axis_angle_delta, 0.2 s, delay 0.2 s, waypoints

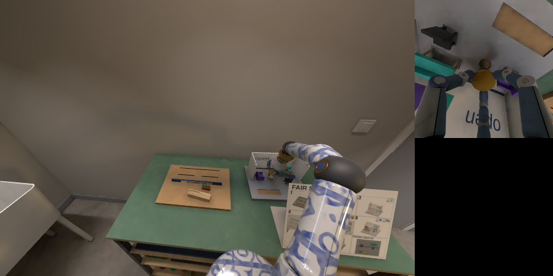R 639 -190 949, 25 1 -97, 0 100 1, 40, tips 0 -29 146, 24 14 146, -25 14 146. Base. Camera 28 159 1621, 81 8 -58, 10 -100 0

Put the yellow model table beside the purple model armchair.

position: -0.2 -0.1 -1.7; rotation: 0.15 0.94 -0.29 0.7; gripper: 2.6; thumb: 0.0 0.9 -0.3; index: -1.1 -0.6 -0.5; middle: 1.2 -0.7 -0.5
base: 0.1 0.0 0.0
